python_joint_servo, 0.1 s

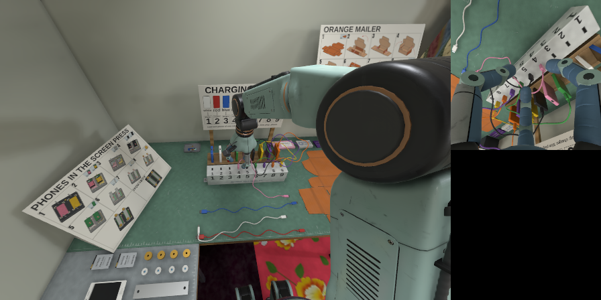R joints -11 16 97 -3 57 1, 471 87 205, 1 -1 -100, 98 18 1, 43, tips 0 -24 147, 34 20 147, -21 12 146. Torso joints 244. Base. Camera 55 201 695, 70 -8 -71, -12 -99 0
arm.servo_j([-0.188, 0.288, 1.687, -0.045, 0.999, 0.024])
arm.gripper.move(0.043)
arm.move_thumb(0.000, -0.024, 0.147)
arm.move_index(0.034, 0.020, 0.147)
arm.move_middle(-0.021, 0.012, 0.146)
torso.move(0.244)
base.move(0.000, 0.000, 0.000)

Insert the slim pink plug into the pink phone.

arm.servo_j([-0.182, 0.190, 1.849, -0.051, 0.939, 0.452])
arm.gripper.move(0.036)
arm.move_thumb(0.000, -0.025, 0.147)
arm.move_index(0.023, 0.014, 0.147)
